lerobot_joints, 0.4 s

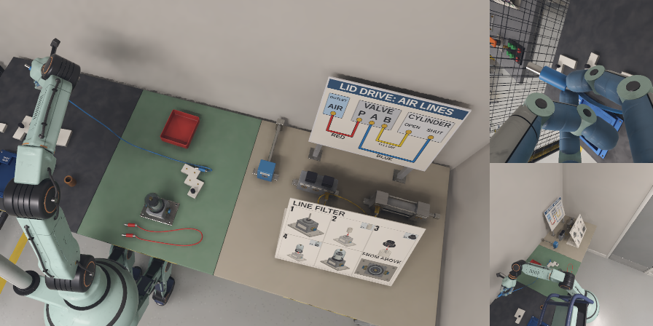R joints -11 6 70 45 70 111, 503 265 397, 24 75 -62, -20 -59 -78, 15, tips 0 28 101, 8 0 141, -10 3 143. Torso joints 154. Base. Camera -14 -581 1408, 37 11 -92, 28 -96 0
{"j1.pos": -11.1, "j2.pos": 5.6, "j3.pos": 70.3, "j4.pos": 45.1, "j5.pos": 70.2, "j6.pos": 111.4, "grip.pos": 11, "thumb_x.pos": 0.0, "thumb_y.pos": 28.4, "thumb_z.pos": 101.5, "index_x.pos": 7.7, "index_y.pos": -0.4, "index_z.pos": 140.6, "middle_x.pos": -10.1, "middle_y.pos": 3.4, "middle_z.pos": 143.2, "t1.pos": 154.0, "forward.pos": 0.0, "left.pos": 0.0, "turn_left.pos": 0.0}

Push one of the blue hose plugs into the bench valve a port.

{"j1.pos": -7.8, "j2.pos": 3.9, "j3.pos": 68.3, "j4.pos": 44.2, "j5.pos": 73.2, "j6.pos": 112.5, "grip.pos": 10, "thumb_x.pos": 0.0, "thumb_y.pos": 28.4, "thumb_z.pos": 101.4, "index_x.pos": -8.5, "index_y.pos": -1.9, "index_z.pos": 131.1, "middle_x.pos": 7.4, "middle_y.pos": -0.4, "middle_z.pos": 133.5, "t1.pos": 154.0, "forward.pos": 0.0, "left.pos": 0.0, "turn_left.pos": 0.0}
